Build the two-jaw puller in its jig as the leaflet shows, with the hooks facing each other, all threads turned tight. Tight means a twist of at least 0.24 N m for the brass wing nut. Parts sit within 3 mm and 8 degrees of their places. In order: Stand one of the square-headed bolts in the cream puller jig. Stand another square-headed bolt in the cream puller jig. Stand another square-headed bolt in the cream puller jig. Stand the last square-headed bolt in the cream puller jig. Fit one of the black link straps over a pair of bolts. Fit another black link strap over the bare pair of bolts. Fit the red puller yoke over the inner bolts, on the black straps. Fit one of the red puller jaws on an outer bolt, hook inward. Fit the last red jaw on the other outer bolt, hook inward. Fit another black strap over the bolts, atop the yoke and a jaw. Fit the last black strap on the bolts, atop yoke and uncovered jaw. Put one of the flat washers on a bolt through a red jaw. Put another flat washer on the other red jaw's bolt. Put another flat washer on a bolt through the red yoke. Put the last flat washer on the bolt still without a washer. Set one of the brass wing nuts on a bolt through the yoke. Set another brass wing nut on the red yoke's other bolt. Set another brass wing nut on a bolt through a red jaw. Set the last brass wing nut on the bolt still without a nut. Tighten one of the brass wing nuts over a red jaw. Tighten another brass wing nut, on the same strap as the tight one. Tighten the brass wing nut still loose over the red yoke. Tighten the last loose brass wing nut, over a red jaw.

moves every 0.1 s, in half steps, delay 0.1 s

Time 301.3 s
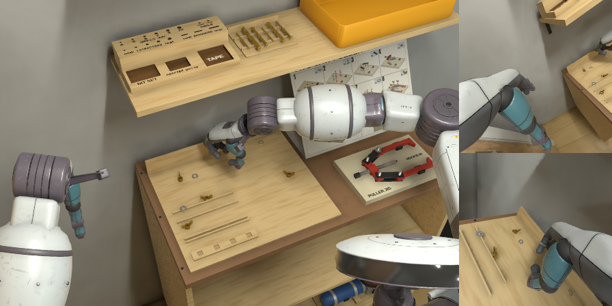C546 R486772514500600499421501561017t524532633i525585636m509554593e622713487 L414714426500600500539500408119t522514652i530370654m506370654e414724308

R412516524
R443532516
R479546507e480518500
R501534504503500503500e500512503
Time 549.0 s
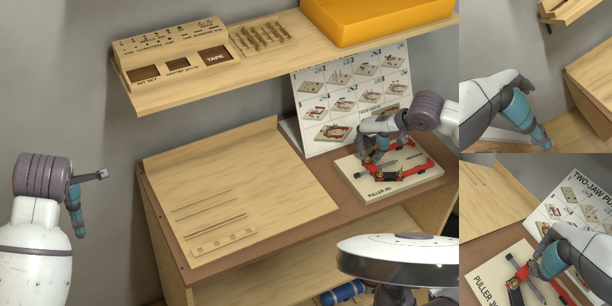C546 R602776519500600499445501583007t521538653i524577654m509554592e721727446 L414714426500600500539500408119t522514652i530370654m506370654e414723307

R499498499501580499500
R497498500503586497500t502502500e460478542
R497500500503592497500
R497498500501598496500i500499501e428472567
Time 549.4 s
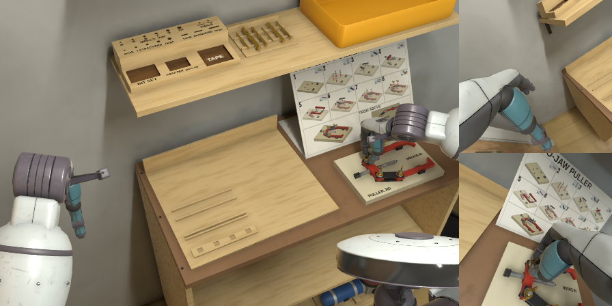C546 R602776519499600499506501600007t521539653i524578654m509554592e713724454 L414714426500600500539500408119t522514652i530370654m506370654e414723308

R497498500500602497500e411466572
R496500501501606496500
R499500501500604494500e399468568
R499498501500572494500
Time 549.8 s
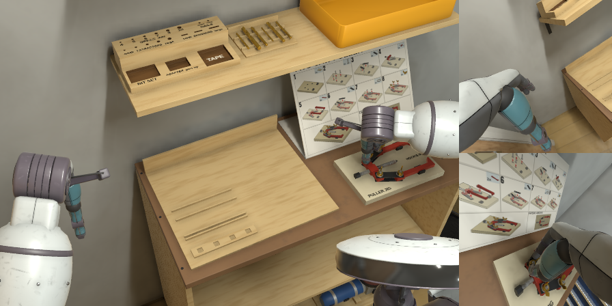C546 R602776519498600500567502574006t521539653i524577655m509554592e695718468 L414714426500600500539500408119t522514652i530370654m506370654e414723308

R499496501500530494500
hold
hold
R500496500500484500500
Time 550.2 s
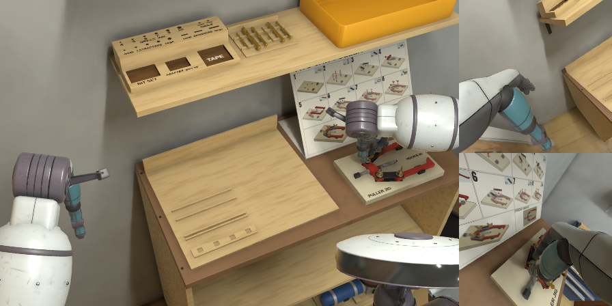C546 R602775519500600500576500565006t522539653i524577655m509554592e691717470 L414714426500600500539500408119t522514652i530370654m506370654e414723308

R499490501500468500500i500501500e527496482
R501480501500462500500e533490476
R503478500500456500500
R501486499499432501500t499500500
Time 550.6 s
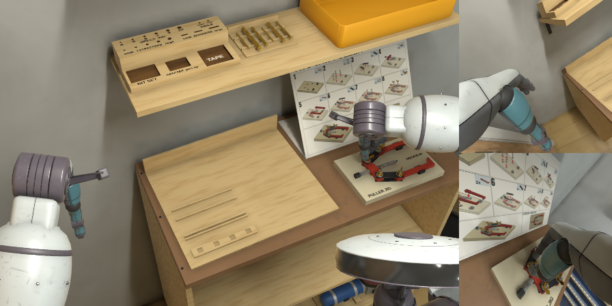C546 R602772519500600500556500583006t523540653i524577655m509554592e698716466 L414714426500600500539500408119t522514652i530370654m506370654e414723307

R501496499499408501500
R503500500500400503500t499499500e590532429
R503500500501402504500t499499500
R501500499500408506500
